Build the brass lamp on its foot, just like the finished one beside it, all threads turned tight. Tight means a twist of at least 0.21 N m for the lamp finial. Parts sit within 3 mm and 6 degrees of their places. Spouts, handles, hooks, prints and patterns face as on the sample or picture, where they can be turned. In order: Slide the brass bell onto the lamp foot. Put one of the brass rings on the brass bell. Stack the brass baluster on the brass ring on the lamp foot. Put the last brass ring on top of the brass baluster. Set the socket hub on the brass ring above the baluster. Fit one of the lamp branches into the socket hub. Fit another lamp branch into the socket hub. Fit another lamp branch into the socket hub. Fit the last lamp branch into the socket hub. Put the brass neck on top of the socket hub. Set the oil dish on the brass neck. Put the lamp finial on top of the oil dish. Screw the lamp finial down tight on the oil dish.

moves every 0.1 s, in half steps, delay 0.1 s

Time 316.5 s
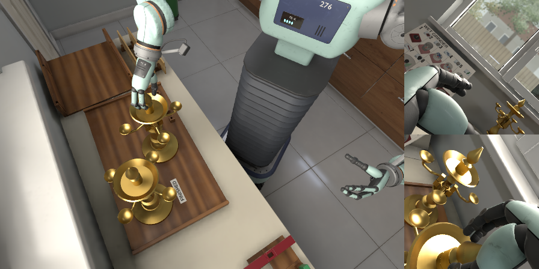C561 R467631348500600502466502406037t513514604i520563605m505564605e467565440 L599646301408491538537509592081t513510603i518411604m503411605e697616342

R501496502498474501500e499502505
hold
hold
R501498502
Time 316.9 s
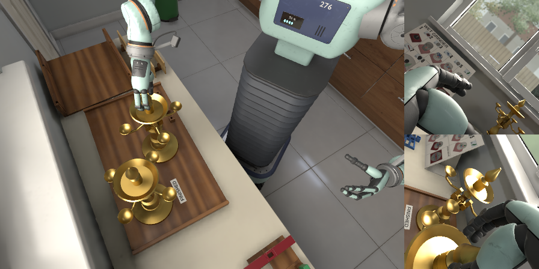C561 R467631348500600501482500402037t513514604i520563605m505564605e467565441 L599646301408491538537509592081t513510603i518411604m503411605e697616342

Rt500502500i500498500m500498500
R501498502499500498500t500504500i500496500m500495500
Ri500495500
Rt500504500i500496500m500495500
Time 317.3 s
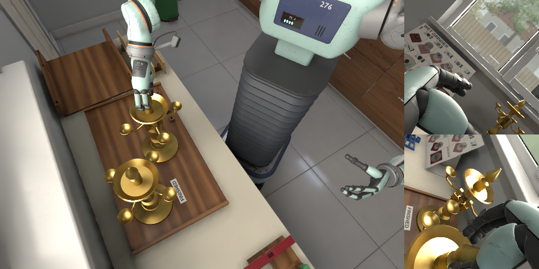C561 R467631347501600500482500402031t513516604i520560605m505560605e466565441 L599646301408491538537509592081t513510603i518411604m503411605e697616342

Rt500499500i500496500m500495500
R501498502i500496500m500495500
R501498502500502500500i500496500m500495500
R499498503500514500500i500496500m500495500
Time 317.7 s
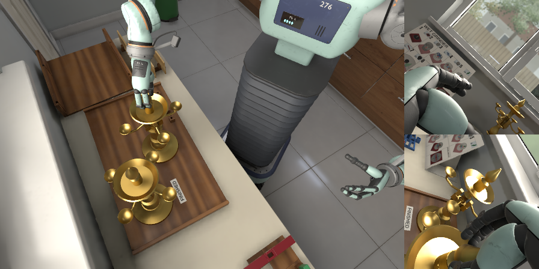C561 R467631347501600500482500402027t513516604i520556605m505555605e466565441 L599646301408491538537509592081t513510603i518411604m503411605e697616342

R499498503500528500500i500496500m500501500
R502498503500536500500i500496500
R500496504500538500500i500495500m500501499
R499496503500536500500i500495500
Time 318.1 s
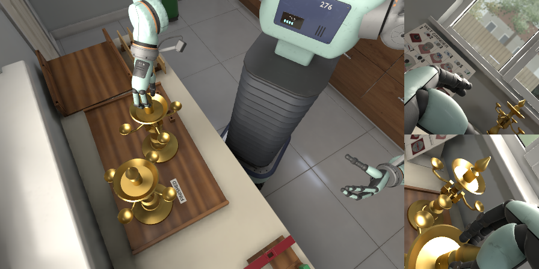C561 R467631347501600500458501409026t513515604i520551605m506557606e468563439 L599646301408491538537509592081t513510603i518411604m503411605e697616342

R499496503500536500500i500495500
R499498503500536500500t500501501i500498500m500499500
R499498503500536500500t501511499i499496498m499494498
R500498504500536500500t501521495i498492496m499490496
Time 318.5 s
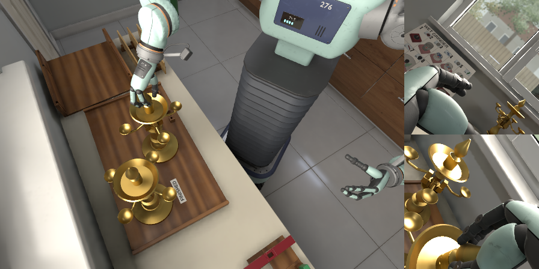C561 R467631347501600500435501424022t513518604i520547605m506557605e470560434 L599647301408491538537509592081t513510603i518411604m503411605e697616342

R501498506501538502500t502527491i498489494m499486494
R500496507501538502500t501520493
R498496508500536500500t500517494i498491497m499482493e518482468
R497498511500536500500t500514495m499483494
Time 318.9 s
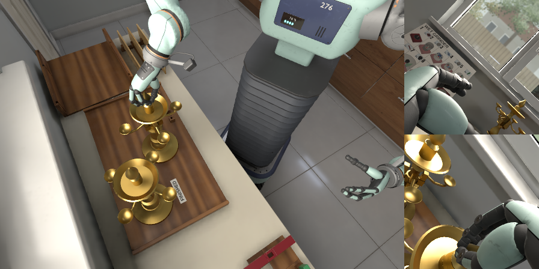C561 R467631346500600500417500445004t515532601i519540602m506557605e473557428 L600647300408491538537509592081t513510603i518411604m503411605e697616342

R497498511500536500500
R499498510502522499500t500515494i498492497m499482493
R501500509502508499500t500515494i498490497m499482493
Rt500515493m498482493
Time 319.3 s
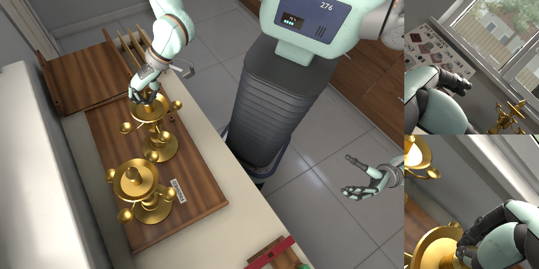C561 R467631347501600500409501459001t515534601i520540604m507554606e475555424 L599647301408491538537509592081t513510603i518411604m503411605e697616342

Rt500516493i497489496m497482493
R501496506500500500500t500517493m497481493
Ri495489495
Ri499486493m498483492
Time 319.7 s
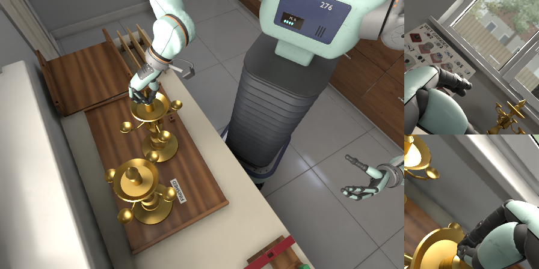C561 R467630346500600500409500460000t514535602i517541605m506550606e475555424 L599647301408491538537509592081t513510603i518411604m503411605e697616342

Rt501517492i498485493m498483492
Rt502517492
Rt503509496i498494497m503492496
R502498508t503490503i502511502m503504500
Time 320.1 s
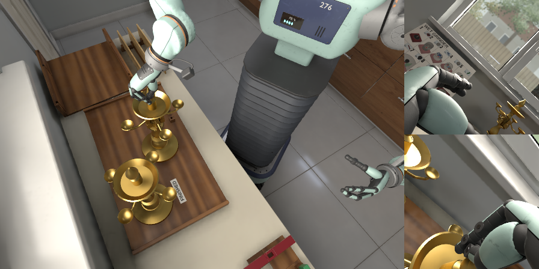C561 R467631346500600500409500460000t511541599i519535603m501544604e475555424 L599647301408491538537509592081t513510603i518411604m503411605e697616342

Rt501477504i503524503m503516501
Rt500473505i502525502m501517501
Rt498472505i500518501m502516500
Rt498483502i499509500m501508499
